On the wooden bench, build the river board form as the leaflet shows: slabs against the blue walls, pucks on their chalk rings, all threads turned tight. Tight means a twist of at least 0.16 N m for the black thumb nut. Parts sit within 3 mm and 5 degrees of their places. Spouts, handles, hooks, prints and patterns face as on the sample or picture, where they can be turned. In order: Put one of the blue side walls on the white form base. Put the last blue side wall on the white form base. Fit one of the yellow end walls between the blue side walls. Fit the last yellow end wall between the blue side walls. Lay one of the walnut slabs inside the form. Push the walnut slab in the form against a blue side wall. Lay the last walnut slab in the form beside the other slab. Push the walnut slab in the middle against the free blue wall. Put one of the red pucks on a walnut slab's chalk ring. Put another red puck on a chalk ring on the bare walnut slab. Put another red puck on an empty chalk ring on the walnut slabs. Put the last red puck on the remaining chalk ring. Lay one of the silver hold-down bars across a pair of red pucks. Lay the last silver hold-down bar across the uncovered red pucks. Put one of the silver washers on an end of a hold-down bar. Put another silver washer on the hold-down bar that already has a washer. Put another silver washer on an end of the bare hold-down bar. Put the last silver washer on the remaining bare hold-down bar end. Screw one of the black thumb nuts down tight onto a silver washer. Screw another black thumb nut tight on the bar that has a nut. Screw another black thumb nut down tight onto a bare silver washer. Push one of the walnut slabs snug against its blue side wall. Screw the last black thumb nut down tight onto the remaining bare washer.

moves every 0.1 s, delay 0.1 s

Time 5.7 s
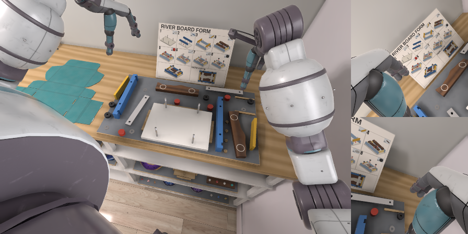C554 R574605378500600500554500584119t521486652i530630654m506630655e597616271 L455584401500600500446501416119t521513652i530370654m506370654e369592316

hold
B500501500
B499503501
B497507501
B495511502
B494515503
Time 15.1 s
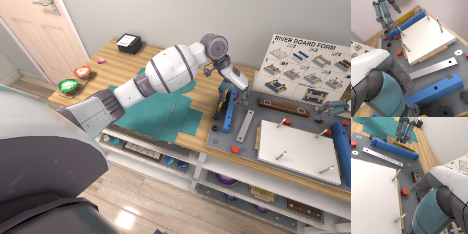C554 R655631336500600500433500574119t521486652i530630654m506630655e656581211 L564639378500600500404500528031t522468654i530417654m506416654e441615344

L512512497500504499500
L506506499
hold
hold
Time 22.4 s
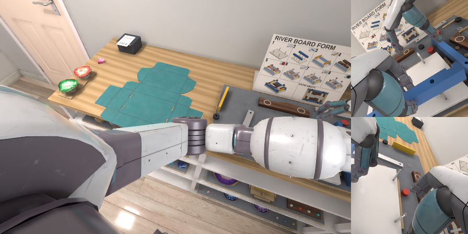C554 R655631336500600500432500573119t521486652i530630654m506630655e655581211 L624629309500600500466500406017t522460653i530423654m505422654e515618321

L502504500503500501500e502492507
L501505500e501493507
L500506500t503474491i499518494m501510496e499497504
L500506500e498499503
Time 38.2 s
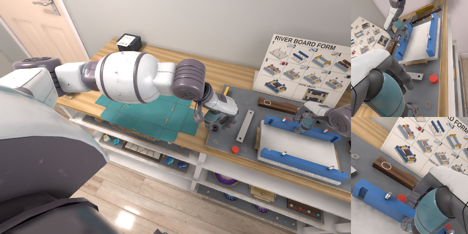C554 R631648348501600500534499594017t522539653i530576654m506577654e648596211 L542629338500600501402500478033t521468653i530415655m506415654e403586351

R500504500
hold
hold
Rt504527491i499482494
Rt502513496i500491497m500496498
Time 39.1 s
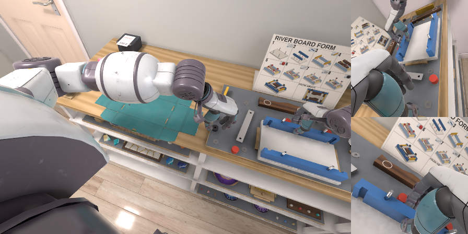C554 R631649348501600500534499594021t522537653i530577655m506578655e648597211 L542629338500600501402500478033t521468653i530415655m506415654e404586351

R501486500t500500499i500501500m500502500
R501475500500501500500t500496500i500506500m500505500
R502470499500502500500t500493500i500507500m500506500
R508469496500505500500t500495501i500505500
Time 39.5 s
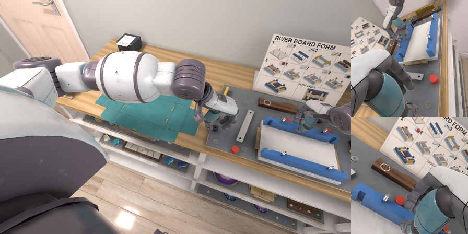C554 R631644348501600500534499594024t522536653i530580655m506580654e649594212 L542629338500600501402500478033t521468653i530415655m506415654e404586351

R516474493500509500500t500498500
R524485488500514500500
R529493486500518500500
R532498485500520500500e503497491
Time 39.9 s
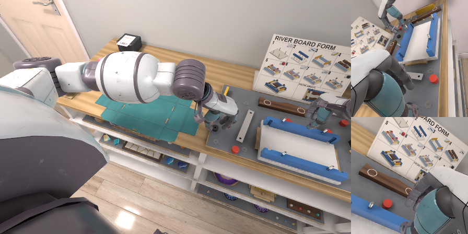C554 R637634346501600501545499589033t522531653i530585655m506585655e651591210 L542629338500600501402500478033t521468653i530415655m506415654e404586351

R533499485500521500500e503496493
R533500485499520500500
R532500485499520500500
R533500485500520500500
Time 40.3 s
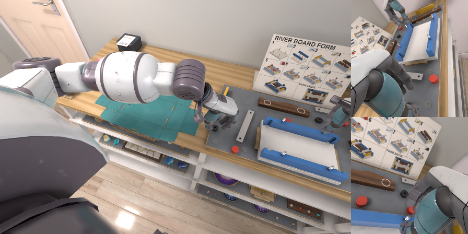C554 R650633340501600500568499573033t522531653i530585655m506585655e652590207 L542629338500600501402500478033t521468653i530415655m506415654e403586351

R533500484500520499500
R533500484499520499500
R533500485499520500500
R533500485500521500500e501498501
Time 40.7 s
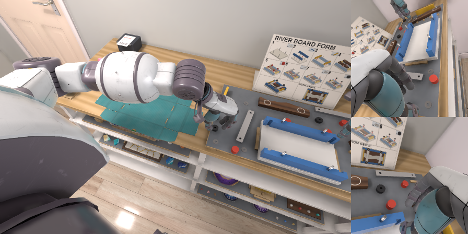C554 R663633333501600500586499551033t522531653i530585655m506585655e652590205 L542629338500600501402500478033t521468653i530415655m506415654e403586351

R533501485500520499500e501497501
R533500484499520499500e501498503
R532500484499520500500e500499505
R532501484499520500500
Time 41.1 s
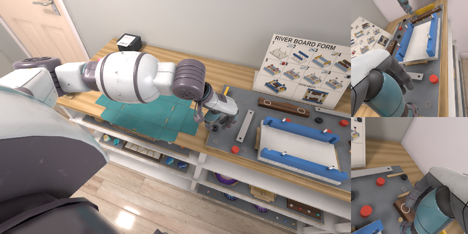C554 R677633327501600500597499525033t522531653i530585655m506585655e652590205 L542629338500600501402500478033t521468653i530415655m506415654e404586351

R533502485500520499500
R533505485500520499500
R532508485500520500500
R532509485499520500500
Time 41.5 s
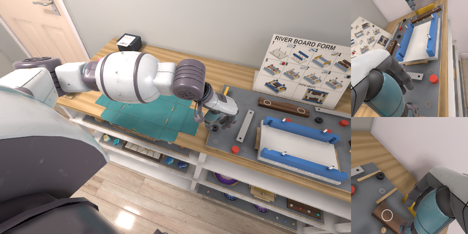C554 R690634321500600500600500497033t522531653i530585655m506585655e652590207 L542629338500600501402500478033t521468653i530415655m506415654e404586351

R532510485499520499500e499500511
R530512487500518499500
R526514488500516499500
R520517491500513500500
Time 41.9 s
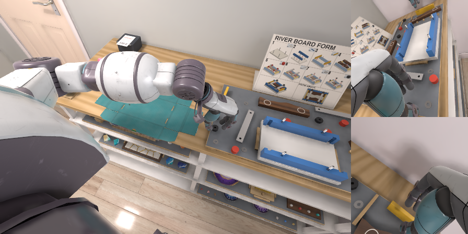C554 R703638315500600500595500470033t522531653i530585655m506585655e651591211 L542629338500600501402500478033t521468653i530415655m506415654e404586351

R514517493499509499500
R508516496499505499500
R503514498
R501509499
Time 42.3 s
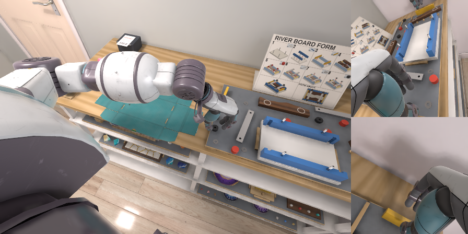C554 R709644312500600499590500457033t522531653i530585655m506585655e650593214 L542629338500600501402500478033t521468653i530415655m506415654e403586351

R500503500
hold
hold
hold
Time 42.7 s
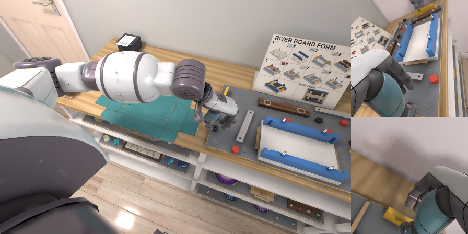C554 R710647312501600499590499457033t522531653i530585655m506585655e649594214 L542629338500600501402500478033t521468653i530415655m506415654e404586351

R499508501t500503500i500496500m500496500
R499515501501500501500t500505500i500494500m500495500
R499519500m500495500
R500514500t500504500i500494500m500495500
R499509500t500503500i500494500m500495500
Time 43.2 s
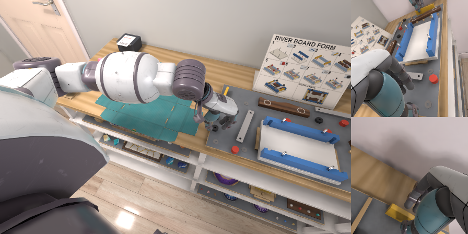C554 R709651312500600500590500457025t522535653i530580655m506580655e648596215 L542629338500600501402500478033t521468653i530415655m506415654e404586351

Rt500503500i500494500m500495500
R500500500t499504500i500494500m500494500
Ri500494500m500495500
Rt500504500i500494500m500494500
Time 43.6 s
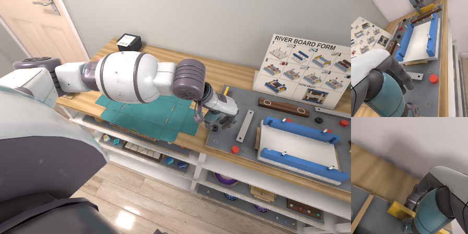C554 R709654312500600500590500457014t522539653i530573655m506574655e648597215 L542629338500600501402500478033t521468653i530415655m506415654e404586351

Rt500504500i500493499m500494499
Rt500501500i500497499m500499499
Rt501511497i499492497m500497498
Rt503523492i499486494m500494497
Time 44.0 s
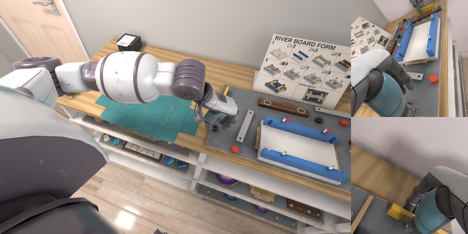C554 R709653312500600500590500457009t521540654i530568655m506569655e648596215 L542629338500600501402500478033t521468653i530415655m506415654e404586351

Rt504530488i499481491m501491495
Rm501491496
Ri499480491m501490495
Rt503528490m500490496
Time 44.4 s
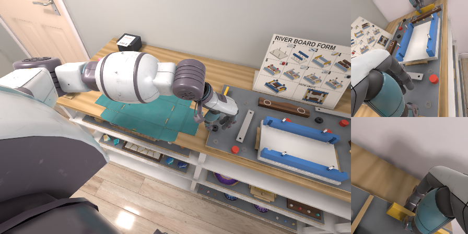C554 R709654312500600500590500457006t521543653i529568655m506569654e648596215 L542629338500600501402500478033t521468653i530415655m506415654e403586351

R500499500
R500494500e503495498
R500486500
R500475500500499500500
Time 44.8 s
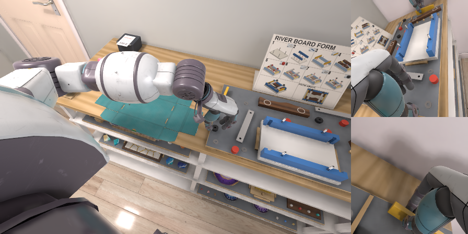C554 R709653312500600500590500457005t520543653i525568654m506568654e648596214 L542629338500600501402500478033t521468653i530415655m506415654e403586351

R498467500500498500500
R494463501500495500500
R488464502500491500500t504528489i504478491m501492496
R482470503499486500500e508488484
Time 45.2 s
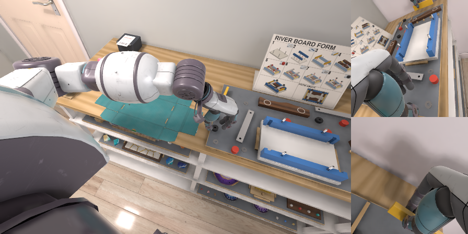C554 R708641312500600500592500460005t520543653i525568654m506568654e650592213 L542629338500600501402500478033t521468653i530415655m506415654e403586351

R479474504499482501500e508488481
R476481504500480501500t502529489i492486494m500489495e506490480
R476485504500480501500
R475492504500480500500t505531488i493487494
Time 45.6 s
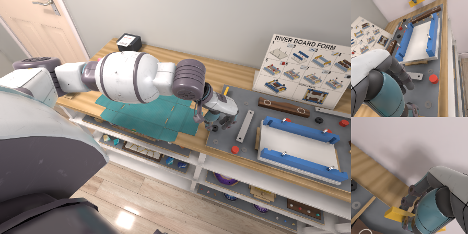C554 R700630314500600500598500482006t520541653i536564654m506570655e653588206 L542629338500600501402500478033t521468653i530415655m506415654e403586351

R475497505500479501500i498483492
R475500505500479501500
R476499505501480501500
R476500504501480501500
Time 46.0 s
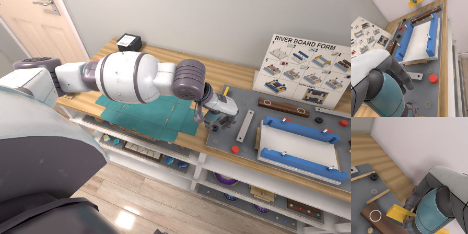C554 R690628315500600499599500510006t519542653i530567655m505570655e654586199 L542629338500600501402500478033t521468653i530415655m506415654e404586351

R476500504500480501500t507529489i499481492
R476499504500480500500e503492485
R476500504500480500500
R476500504501480501500
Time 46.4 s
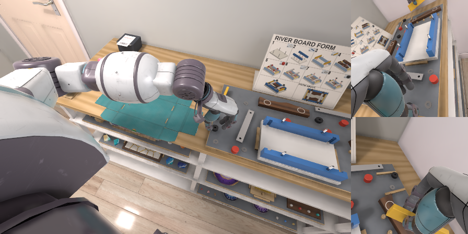C554 R680628317500600499593500538006t519542653i532567655m505570655e655585192 L542629338500600501402500478033t521468653i530415655m506415654e403586351

R476500504500480501500
R476500504500480501500
R476500505500480501500
R476500505501480501500
